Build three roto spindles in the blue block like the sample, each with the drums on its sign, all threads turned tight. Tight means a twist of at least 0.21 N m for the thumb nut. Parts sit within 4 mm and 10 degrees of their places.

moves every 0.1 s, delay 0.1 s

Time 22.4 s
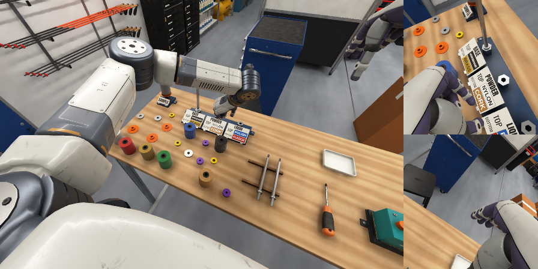C551 R592548343500600500543500590096t515488623i521606624m504606625r487607622l472604602e623538260 L529622377532593519590477463011t515472624i515435626m507457574r490460566l479461559e460550344 E525551

L538522465492504495500
L538522466491504495500
L538522466491504495500e527517493
L537522466491504496500e528516491
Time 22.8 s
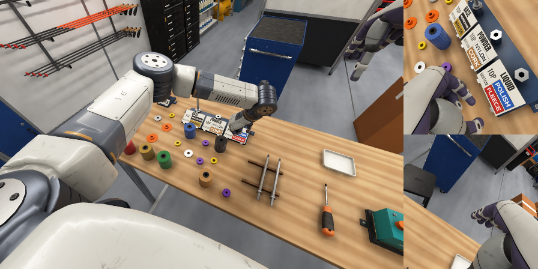C551 R592548343500600500543500590096t515488623i521606624m504606625r487607622l472604602e623538260 L548632360540592504586465463011t515472624i515435626m507457574r490460566l479461559e471557342 E525551

L537522466492504496500e526517490
L534521469493504496500e525518489
L529519474494503496500e522518489
L520514483496502497500e516513491
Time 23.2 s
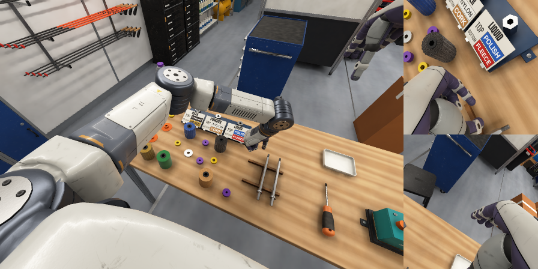C551 R592548343500600500543500590096t515488623i521606624m504606625r487607622l472604602e623538260 L561640347544590493582457462011t515472624i515435626m507457574r490460566l479461559e483564338 E525551

L511510491e508506495
L504505498499501499500
L500502500
hold
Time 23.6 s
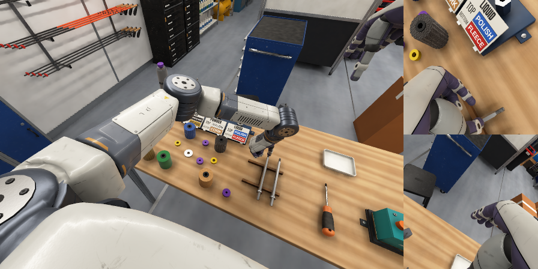C551 R592548343500600500543500590096t515488623i521606624m504606625r487607622l472604602e623538260 L567645342546588488580453462011t515472624i515435626m507457574r490460566l479461559e487568336 E525551

L500500500
hold
L502503500
L505508499
L508514498
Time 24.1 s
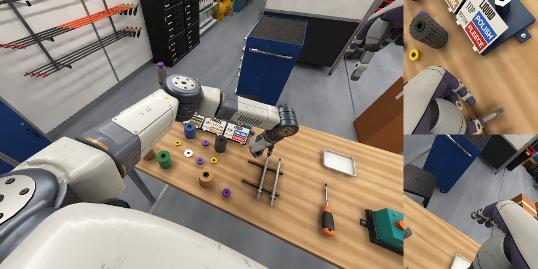C551 R592548343500600500543500590096t515488623i521606624m504606625r487607622l472604602e623538260 L568645342546588488580453462011t515472624i515435626m507457574r490460566l479461559e488568335 E525551

L510519498
L510519499
L509516498
L507511498
